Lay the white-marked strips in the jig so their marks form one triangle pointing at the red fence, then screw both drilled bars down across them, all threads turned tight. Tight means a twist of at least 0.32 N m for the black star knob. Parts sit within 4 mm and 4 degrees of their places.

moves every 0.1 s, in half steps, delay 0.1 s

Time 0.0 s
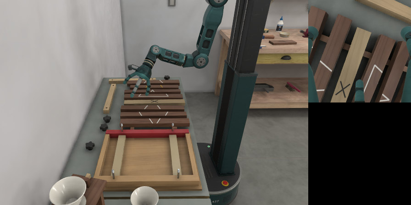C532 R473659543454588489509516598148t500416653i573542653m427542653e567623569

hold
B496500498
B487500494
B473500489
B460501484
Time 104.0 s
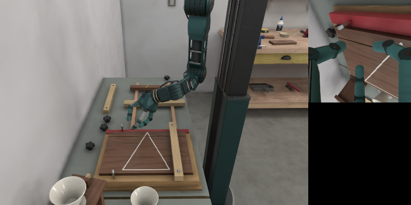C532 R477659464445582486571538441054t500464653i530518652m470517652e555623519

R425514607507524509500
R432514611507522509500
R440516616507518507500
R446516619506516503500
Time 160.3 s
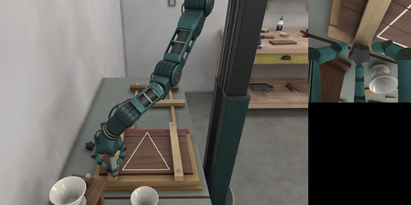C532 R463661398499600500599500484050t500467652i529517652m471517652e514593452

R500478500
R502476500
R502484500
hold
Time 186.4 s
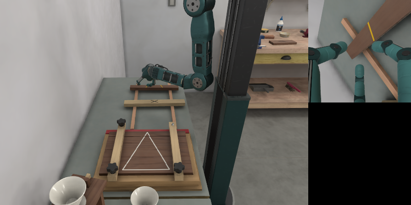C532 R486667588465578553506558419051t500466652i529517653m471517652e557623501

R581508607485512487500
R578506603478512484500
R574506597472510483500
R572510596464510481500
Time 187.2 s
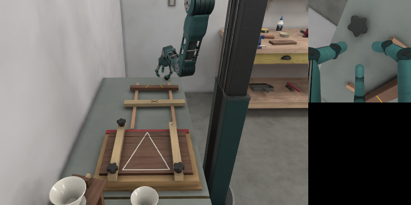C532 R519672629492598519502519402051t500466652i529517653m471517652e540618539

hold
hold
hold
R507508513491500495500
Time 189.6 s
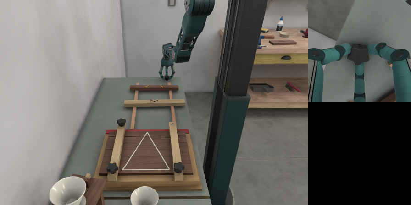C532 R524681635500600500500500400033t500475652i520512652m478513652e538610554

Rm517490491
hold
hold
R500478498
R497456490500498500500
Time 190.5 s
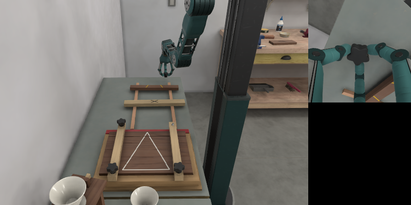C532 R521671627501600502505502400032t500475652i519511652m479512651e539616545

R459484391500480496500
R459486391500480496500
R462486393500478498500
R463486391500476498500
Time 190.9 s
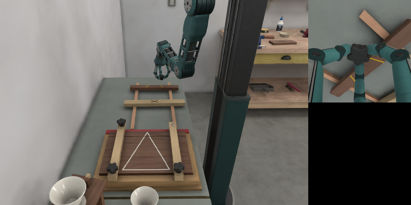C532 R512667604504600503520503402032t500475652i519511652m479512651e540622526

R463486389498474498500t500515494i483489491m516490492
R465486389498472498500i483489491m516490492
R465486389496470496500i483489491m516489492
R467484391496468496500i483488491m516489492
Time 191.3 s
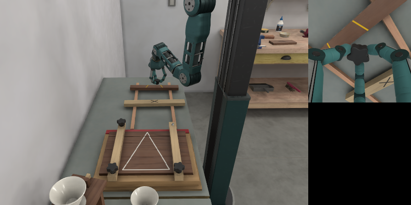C532 R505664581505600505538502408032t500475652i520511652m479512652e547624511

R467484391494468499500i483488491m516489492
R467486391494466499500i483488491m516489492
R469486390494466499500i483488491m516489492
R469484388494466499500i483488491m515489492
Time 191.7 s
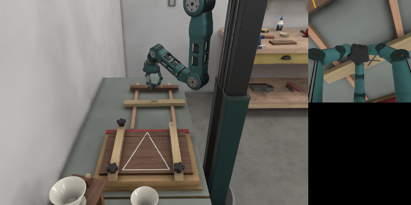C532 R498660558506600503559499419032t500475652i519511652m479512652e555624504

R469484388494466501500i483488491m515489492
R469486388494466501500i484488491m515489492
R471486388494466501500i484488491m515489492
R473488388494466501500i484488491m515489492
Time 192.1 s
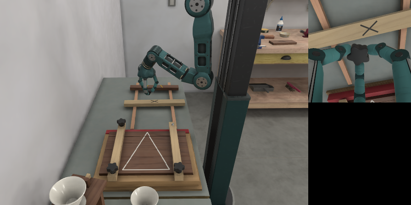C532 R492657534506600502577497436032t500475652i520511652m479512652e561623505

R475488388496466502500i484488491m515489492
R475488386496466502500i484488491m515489492
R475488386496466502500i484488491m515489492
R477488386496466502500i484488491m515489492
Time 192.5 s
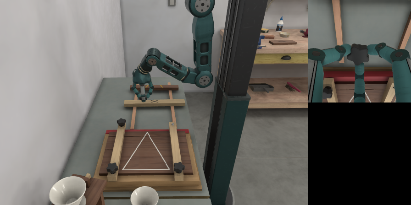C532 R486653507504600502592497461032t500475652i520511652m479512652e557624510

R477488384496464504500i484488491m515489492
R477488384496464504500i484487491m515489492
R477488388496466502500i484487491m515488492
R478490394498470502500i484487491m515488492
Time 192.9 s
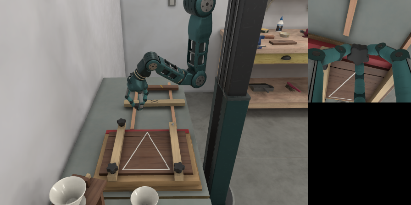C532 R482651486501600501598499482032t500475652i520511652m479512652e550624509

R482492415498476502500i484487491m515488492
R488494441498482502500t500515493i484487491m515488492
R495496470i484487491m515488492
R499498490i484487491m515488492
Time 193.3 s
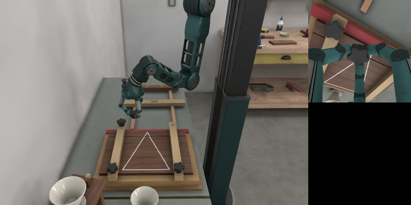C532 R478649468500600501600500501032t500475652i520511652m479512652e542624503

R500498500498500500500i484487491m515488492
Ri484487491m515488492
Ri485487491m515488492 B499500499
Ri485487491m515488492 B491500489
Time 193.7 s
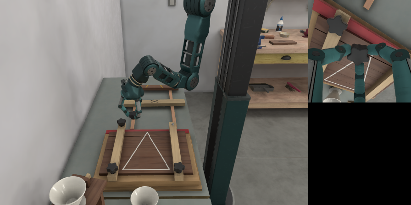C532 R478649467500600500600500502031t500475652i520511652m479512652e541624502

Ri485487491m515488492 B478501472
R504498502i485487491m515488492 B464501454
Ri485487491m515488492 B455502445
Ri485486491m515488492 B454502444
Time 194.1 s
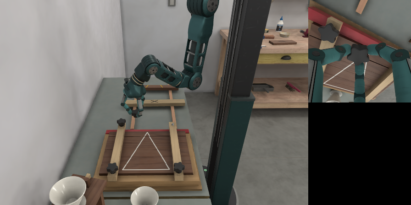C532 R482650473500600500600500494031t500475652i520511652m479512652e549624504

R506498501i485486491m515488492 B462502452
Ri485486491m515488492 B476501470
Ri485486491m515488492 B489500491
R485506499i485486491m514488492 B487500509
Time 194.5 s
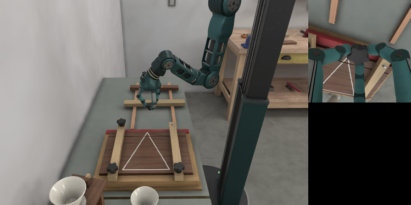C532 R497648485499600500598501480031t500475652i520511652m479512652e565624507

Ri485486491m514487492 B474500522
Ri485486491m514487492 B459499530
R522490496i485486491m514487492 B453499534
Ri485486491m514487492 B455499531
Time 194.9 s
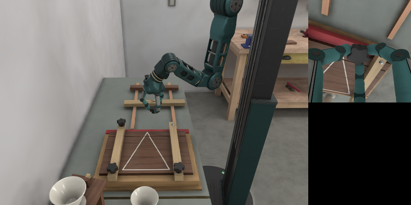C532 R504650479501600500599499485031t500475652i520511652m479512652e575624503

Ri485486491m514487492 B467499523
Ri485486491m514487492 B484500512
Ri485486491m514487492
Ri485486491m514487492
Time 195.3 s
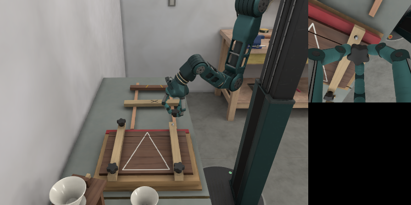C532 R525648470498600501600502493031t500475652i520511652m479512652e590624500

Ri485486491m514487492
Ri485486491m514487492
Ri485486491m514487492
Ri486486491m514487492
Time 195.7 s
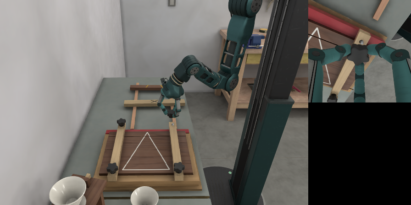C532 R522649470500600500600500492031t500475652i520511652m479512652e589624500

Ri486486491m514487492
Ri486486491m514487492
Rt500516493i486486491m514487492
Ri486486491m514487492
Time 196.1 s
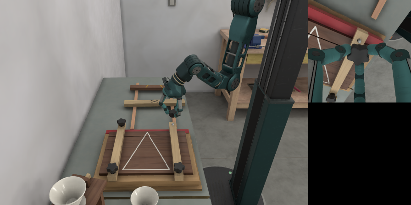C532 R523649470500600500600500492032t500475652i520511652m479512652e589624500

R506502499500490500500t500515493i486486491m514487492
R504506499500480500500i486486491m514487492
R500512502500468500500i486486491m514487492
R498518502500460500500i486486491m514487492
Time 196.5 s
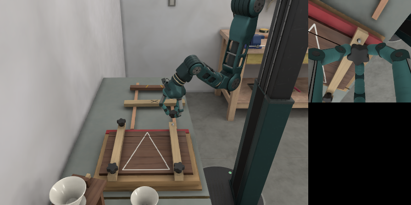C532 R523650470500600501600500502031t500475651i520511652m479512652e591624501

R498520500500464500500i486486492m514487493
R500520500500474500500i486486492m514487493
R502514500500484500500i486486491m514487492
Ri486486492m514487492
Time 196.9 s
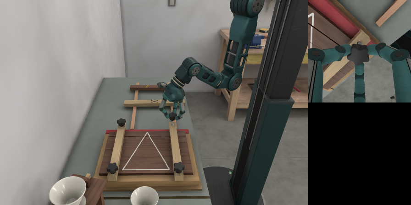C532 R523654470500600501597500524032t500475651i520511652m479512652e593624503

Ri486486492m514487492
Ri486486492m514487492
R500500500i486486492m514487492
R502506500498500500500i486486492m514487492
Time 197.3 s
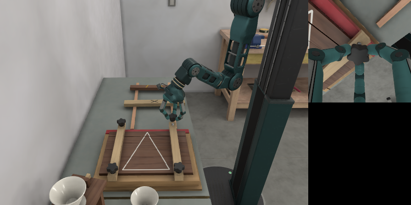C532 R523655470500600501596500527032t500475651i520511652m479512652e593624503

R502512502i486486492m514487492
R502518502498500498500i486485492m514487492
R502518500i486485492m513487492
R500516500i486485492m513487492
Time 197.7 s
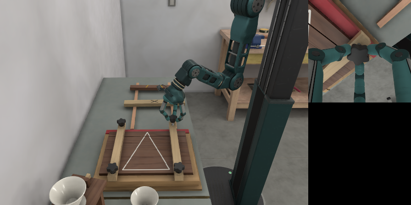C532 R523657470500600499596500527032t500475651i520511652m479512652e595624504

R500514500i486485491m513487492
R500508500i486485491m513487492
Ri486485491m513487492
R500500500i486485491m513487492
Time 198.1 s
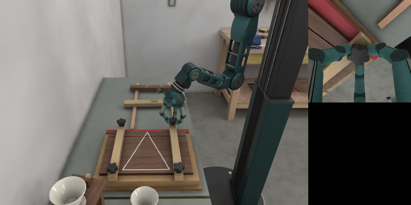C532 R523660470500600499596500527032t500475651i520511652m479512652e595624504

Ri486485491m513487492
R500500500500502502500i486485491m513487492
R500500500500518502500i486485491m513487492
R500498500500536500500i487485492m513487493
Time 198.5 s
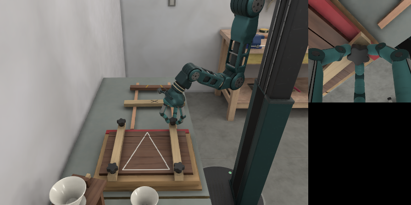C532 R523660470500600499597501525032t500475651i520511652m479512652e596624504

R500500500500560498500i487485492m513487492
R500500500500578500500i487485492m513487492
R500500498500586500500i487485492m513487492
R500500498500586500500t500515494i487485492m513487492
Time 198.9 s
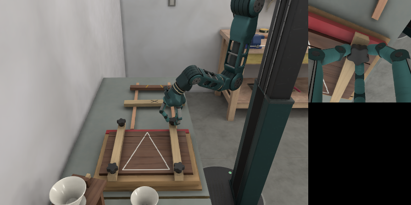C532 R524660470499600499598500478032t500475651i519511652m479512652e593624502

R500498500500570500500i487485492m513487493
R498496500500548500500i487485492m513487493
R498496500500526500500t500516493i487485492m513487492
Rt500517493i487485492m513487492
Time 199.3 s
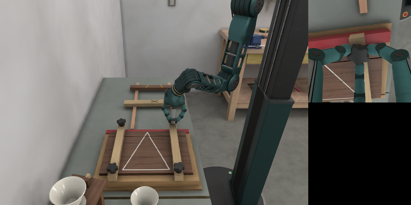C532 R523660470499600499578500438032t500475651i520511652m479512652e588623498

Rt500516493i487485492m513487492
Ri487485492m513487492
R500496500t500512495i488490494m511490494
Rt500505498i496495498m504496498
R500498500t500499500i501500500m499500500
Rt500499500
Rt500499500i501501500m499501500
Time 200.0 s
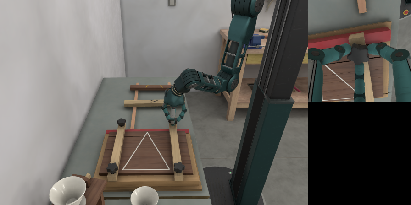C532 R523660470499600499577500436035t500473652i521512653m478513652e587623497

Rt500498500i502501500m498501500
Rt500495500i505503500m496503500
Rt500489500i511506500m491505500
Rt500485500i515508499m487508500
Rt500482500i516509499m484509500
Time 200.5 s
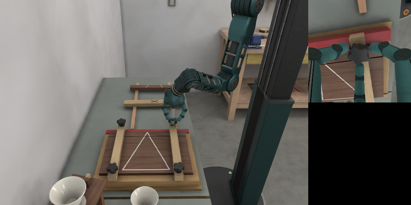C532 R523660470499600499577500436052t500465652i529517653m471517652e587623497

Rt500487500i513508500m487508500
hold
hold
hold
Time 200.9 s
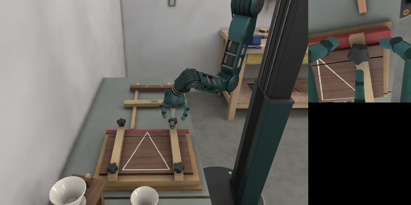C532 R523660470499600499577500437083t500450652i543525653m457525652e587623497

hold
hold
R516498487
R528498474502500498500
R528500474
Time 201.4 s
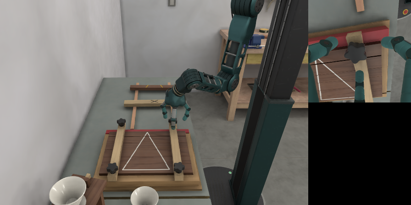C532 R525659468499600499577500437086t500449652i544525653m456525652e587623497

R520500486
R515500501
R518500511
R529500513
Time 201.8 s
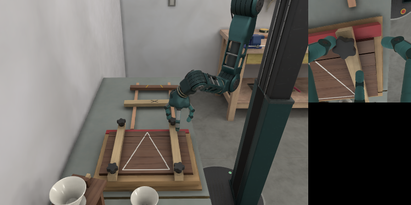C532 R529659466500600500577500437087t500446652i544525653m456525652e589623497

R540500506t500504500
R542500488
R536500466t500506500
R513500451
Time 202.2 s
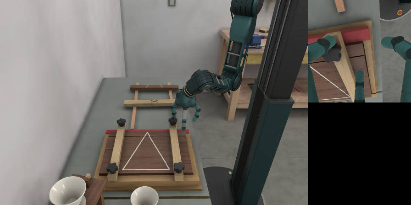C532 R537659466500600500577500436088t500445652i544525653m456525652e592624500

R485500442t500508500
R453502446
R440502473t500496501
R447502510t500494501
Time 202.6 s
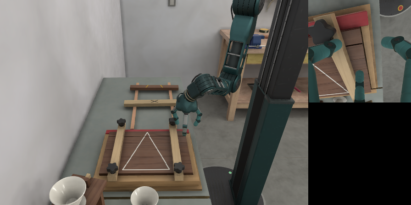C532 R532660456500600501577500436081t500456652i544525653m456525652e587623493

R463500540t500492501
R490500555t500491501
R517500556t500492500
R539502541t500498500
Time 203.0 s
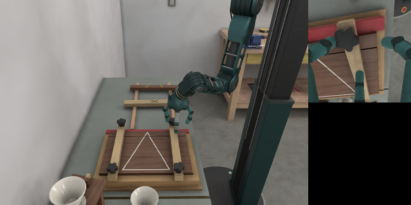C532 R528660465500600500578500437089t500444653i544525653m456525652e588623497

R548502517t500502500
R545500489t500502500
R536500466t500504500
R513500453t500505500
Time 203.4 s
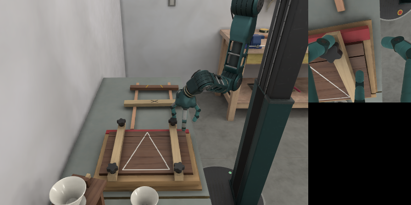C532 R537660466500600500577500436090t500443653i544525653m456525652e593624500

R485500446t500506500
R456500452t500505499
R442502473t500498500
R444502507t500494500
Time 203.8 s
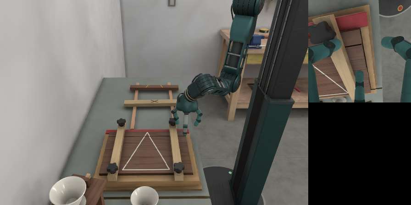C532 R535660457500600500577500436081t500456652i544525653m456525652e589623495

R458502537t500492501
R486500554t500490501
R513500559t500490501
R537502546
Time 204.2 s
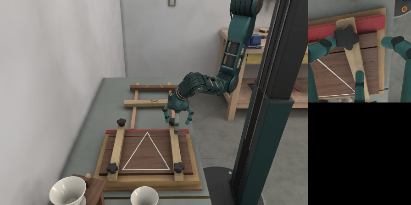C532 R527660463500600500578500437088t500445653i544525653m456525652e586623495

R549500519t500501500
R545500489t500503500
R535502469t500506500
R511502453t500507500
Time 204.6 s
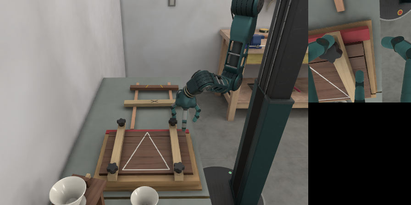C532 R538660465500600500577500436089t500444653i544525653m456525652e593624500

R488500447t500507500
R458498451t500505500
R444502472t500498500
R444502505t500494500
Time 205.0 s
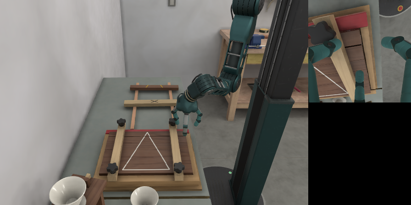C532 R533660457500600500577500436081t500456652i544525653m456525652e587623493

R458502535t500492500
R484500554t500490501
R509500559t500490501
R528500548
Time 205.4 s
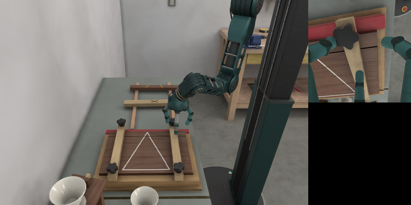C532 R528660464500600500578500437089t500444653i544525653m456525652e588623497

R531500524
R526500517t500503500
R522502520t500504500
R513500516t500505500
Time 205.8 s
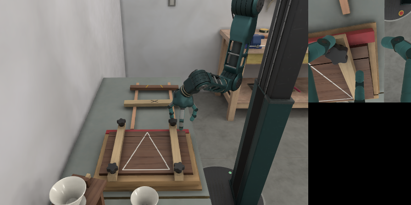C532 R534660469500600500577500437088t500446653i544525653m456525652e592624500

Rt500502500
hold
hold
R492502510500484500500t500503500i498499500m502499500
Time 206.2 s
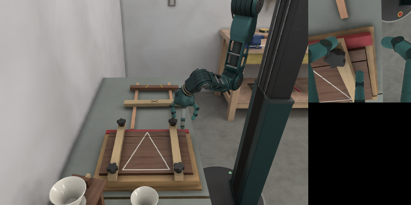C532 R535660471500600500577500437086t500449653i544525653m456525652e594624502

R481502518500468500500t500508500i493496500m507496500
R473500519500454500500t500512500i490494500m510494500
R468498514500446500500t500512500i490494500m510494500
R467500507500438502500t500511500i489494500m510494500
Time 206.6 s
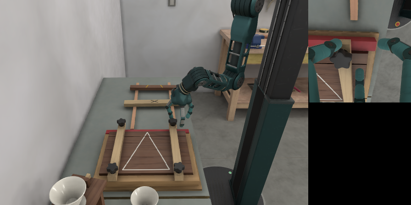C532 R531660474501600500591499459068t500458653i537521653m463521652e596624504

R469502496500436502500t500504499i496498499m504498499
R473500489500438500500t500509498i489494497m510494497
R479500484500440500500t500502500i498499500m503498500
R487500484498450502500t500504499i495497499m505497499
